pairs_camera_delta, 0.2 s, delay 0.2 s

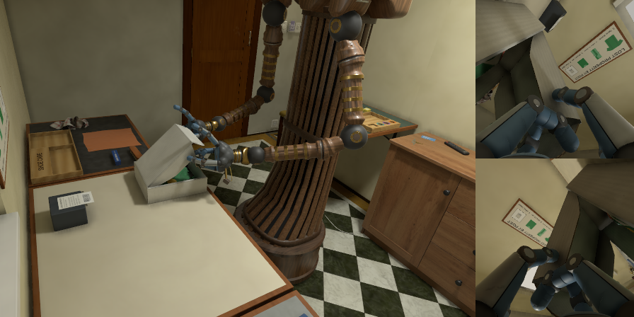R -299 -103 1478, -70 28 -66, 71 39 -59, 0, tips 0 -4 175, -26 0 114, 0 13 180, -140 0 161. L -196 -5 1315, -97 3 -23, 22 47 -85, 0, tips 0 7 177, -26 0 113, -1 -12 179, -139 0 161. Base. Camera 1568, 9 -88 -47

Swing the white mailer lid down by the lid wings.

R: position x=+8 y=+17 z=+14 rotation rx=-0.2 ry=-1.2 rz=-0.7 thumb thumb_x=+0 thumb_y=+8 thumb_z=-6 index index_x=+1 index_y=+0 index_z=+0 middle middle_x=+2 middle_y=-14 middle_z=-8 ring ring_x=+0 ring_y=+0 ring_z=+0 | L: position x=+7 y=+17 z=+16 rotation rx=-0.2 ry=+1.3 rz=+1.1 thumb thumb_x=+0 thumb_y=-12 thumb_z=-8 index index_x=+0 index_y=+0 index_z=+0 middle middle_x=-2 middle_y=+11 middle_z=-6 ring ring_x=-1 ring_y=+0 ring_z=-1 | base forward=+0 left=+0 turn_left=+0.0
